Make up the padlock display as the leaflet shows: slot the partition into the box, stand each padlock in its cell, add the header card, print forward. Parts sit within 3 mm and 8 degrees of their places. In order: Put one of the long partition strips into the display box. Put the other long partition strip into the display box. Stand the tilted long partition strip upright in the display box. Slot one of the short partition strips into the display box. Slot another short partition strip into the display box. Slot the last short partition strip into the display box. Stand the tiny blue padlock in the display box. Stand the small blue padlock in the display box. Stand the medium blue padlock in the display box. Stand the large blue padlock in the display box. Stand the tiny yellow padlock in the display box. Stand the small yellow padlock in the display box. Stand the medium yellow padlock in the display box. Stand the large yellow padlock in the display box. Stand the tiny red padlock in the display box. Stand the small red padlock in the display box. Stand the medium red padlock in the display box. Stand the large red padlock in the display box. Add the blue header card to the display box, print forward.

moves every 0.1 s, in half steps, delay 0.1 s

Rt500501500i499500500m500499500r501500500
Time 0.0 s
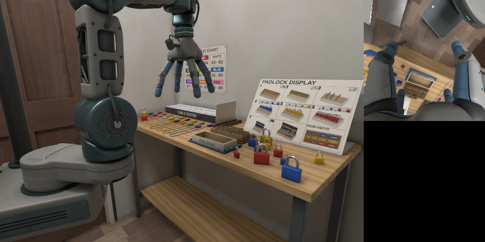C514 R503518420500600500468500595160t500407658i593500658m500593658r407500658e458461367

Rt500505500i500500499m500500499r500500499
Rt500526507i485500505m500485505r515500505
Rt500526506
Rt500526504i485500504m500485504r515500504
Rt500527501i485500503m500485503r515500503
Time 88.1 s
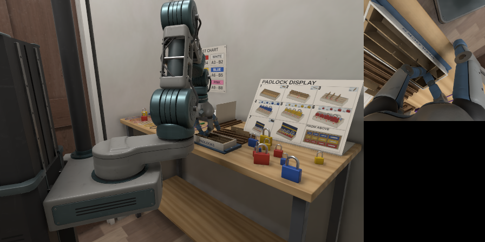C514 R524574477508599512438496578000t500494656i597500656m500508657r403500656e500465416

hold
R500500500
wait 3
Rt500514492m500477485
Rt500503498m500494497
Rt500499500m500502500
Rt500497500m500504500
Rt500494500i503500498m500505500r497500498
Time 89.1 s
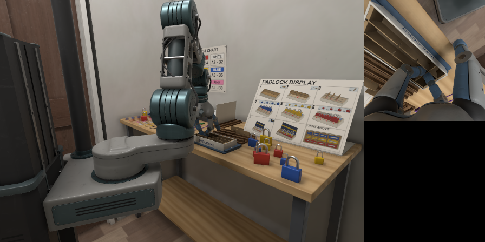C514 R524574477508599512438496578000t500492657i597500656m500509657r403500656e500465416

Rt500493500i515500492m500506500r486500492
Ri520500488m500504500r485500491
Ri519500487r485500491
Rt500499501i513500490r487500491
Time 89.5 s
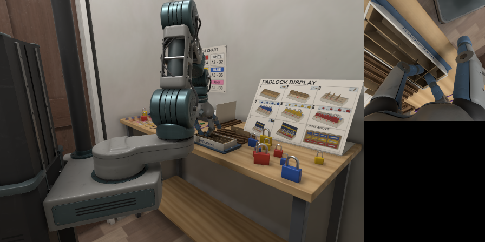C514 R524575477508599511438496578011t500485657i609500650m500515657r393500650e500465416

Ri506500495r490500492
Ri505500496r491500493
Ri503500497
hold
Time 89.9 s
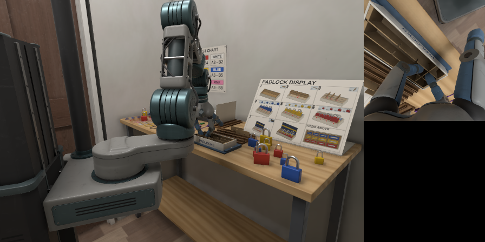C514 R524574477508599511438496578012t500484658i621500641m500515657r379500641e500465416

R500498500r499500499
R500494500i501500499
R500486500
R502470500500502500500
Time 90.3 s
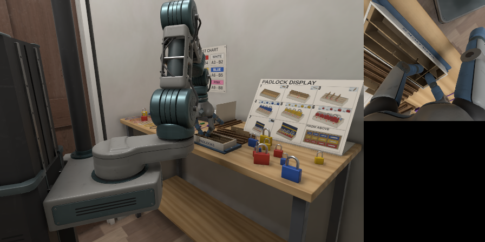C514 R524574477508599512438496578012t500484658i624500639m500515657r376500638e500465416

R510460501498512500500
R532464504498534500500
R555476508498550500500
R567488509498558498500
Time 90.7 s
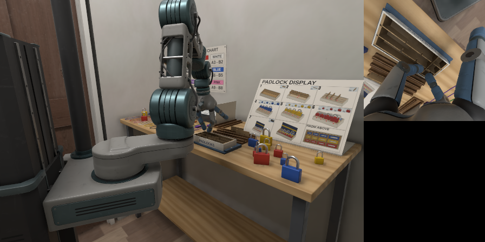C514 R529566477510599509452496588012t500484658i624500638m500516657r376500638e499464413

R569496511498560498500
R569498511498560500500
R571500511498560500500
R571500511498558500500
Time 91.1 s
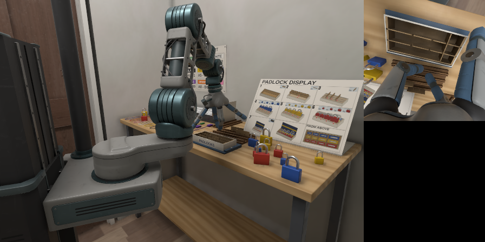C514 R544565479512599503494498600012t500484658i624500638m500516657r376500638e504466421

R571498511498558498500
R571498509498558498500
R571498509498558500500
R571500511500558500500
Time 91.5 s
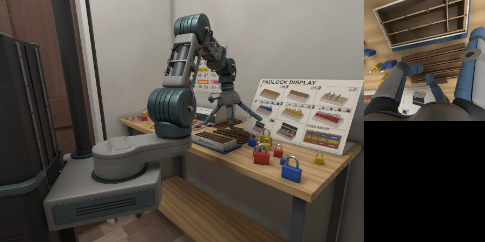C514 R559565481511599496537500593012t500484658i624500638m500516657r376500638e510471430

R563506510500554498500
R545514507500540498500
R524520504500524500500
R510514501500512500500
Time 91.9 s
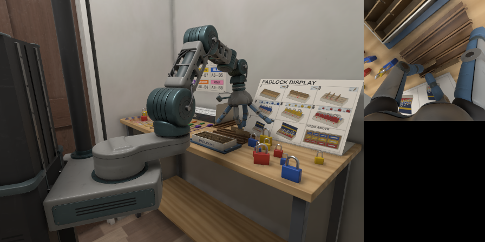C514 R570567483509599491567501575012t500484658i624500638m500516657r376500638e518478438

hold
hold
hold
R500506500
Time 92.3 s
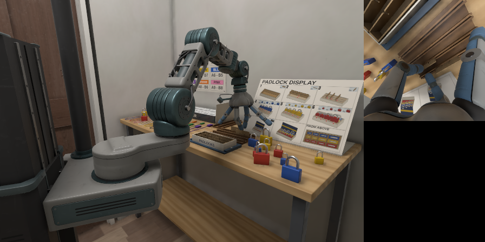C514 R571568483509599491569501572012t500484658i624500638m500516657r376500638e519480439

R498514502
R498520502
R498522500502498498500
R500518500
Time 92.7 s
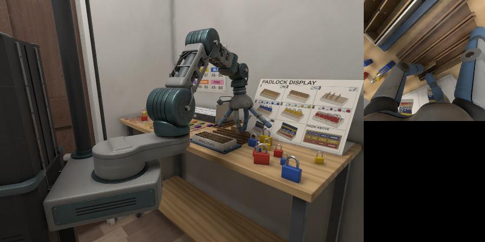C514 R570570484509599491569501572012t500484658i624500638m500516657r376500638e520480440

R500510498500500500500
hold
R500502500
hold
hold
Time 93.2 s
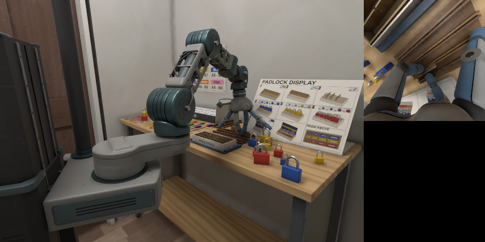C514 R570573484509599491569500573012t500484658i624500638m500516657r376500638e520481440

Rt500506500m500496501
hold
Rt500506499m500496500
Rt500506500m500494500
R500496500m500494500
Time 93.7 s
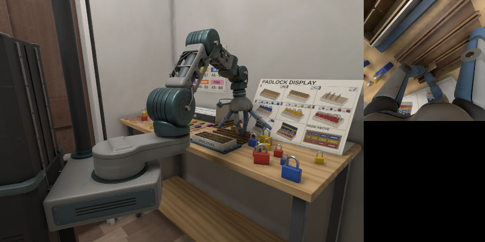C514 R570573484509599492569500573003t500490658i624500638m500512658r376500638e520481440

R498480498500494500500t500500499m500495500
R494464498500486500500t500508494i499500501m500487492r501500501
R477456492500470498500t500517488i496500504m500475482r504500504
R459458485500452498500t500524484i493500506m500468474r507500506
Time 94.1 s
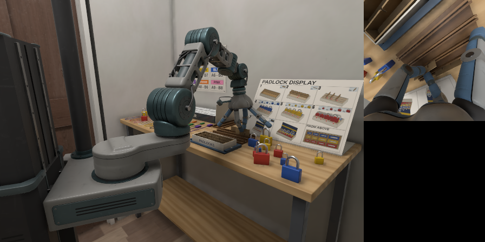C514 R570569483510599492565500576000t500491657i624500638m500508658r376500638e519479439

R446468480500442496500i493500506r507500506
R440480478500442496500i493500506r507500506
R436490478500442498500t500521486i493500505r507500505
R436494476500442498500i493500505r507500505
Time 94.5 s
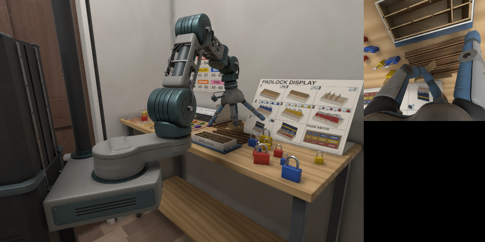C514 R560563480515599497531498595000t500493656i616500645m500508657r383500645e510470429

R436496476500442498500
R436496476500444498500i493500504r507500504
R436498476502444500500
R436498476502442500500i495500503r506500503
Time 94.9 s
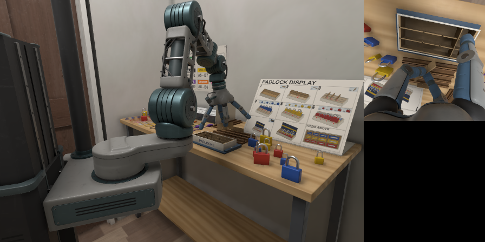C514 R546562475517598504489498599000t500493656i609500650m500508657r391500650e502465417

R438498476502442500500i494500503r506500503
R440502478502446500500i494500503r507500503
R457512483500458500500
R475520492500472500500i496500502r504500502
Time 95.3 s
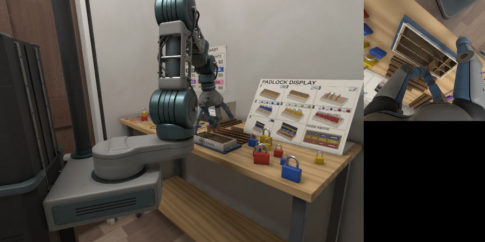C514 R533562470515598513449496586000t500493656i602500654m500508657r399500654e497462405

R488516497500486500500
hold
hold
hold
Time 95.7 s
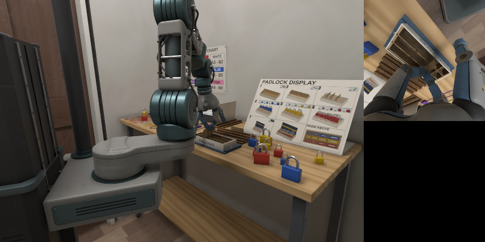C514 R529564469513598515438497578000t500493656i598500655m500508657r402500656e497462403

R502500500500500502500
R502504500502498504500
R502508500504496504500
R502510500
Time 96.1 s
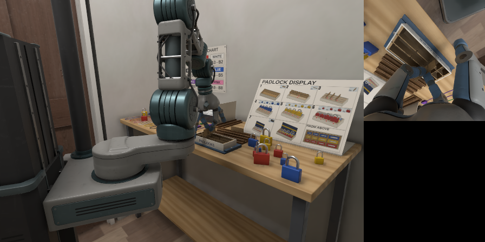C514 R529565469512598515437495578000t500493656i598500656m500508657r402500656e497462403

R502508498502498502500
R500508500
R500506498
hold
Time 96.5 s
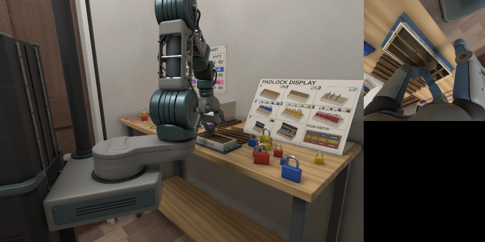C514 R530566469510598517436493577000t500493656i598500656m500508657r402500656e498462403

R498502498
R500504500498500502500i499500500m500468474
R502506502494500506500
R502508502494500506500
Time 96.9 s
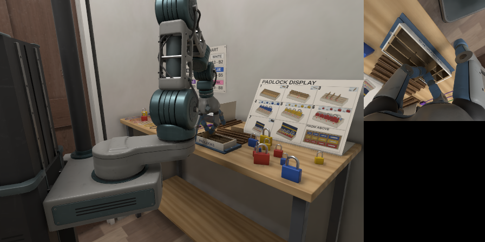C514 R529567469510598517436493577000t500493656i598500656m500507657r402500656e499463404

R502510502494500506500
R502510502
R502512502498500502500
R500512500
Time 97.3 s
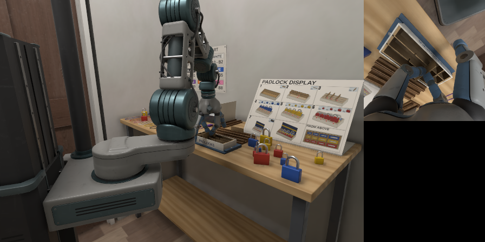C514 R530569469505599513436493577000t500493656i597500656m500507657r402500656e501463407

R500510500
R500512500
R500512500
R500512500
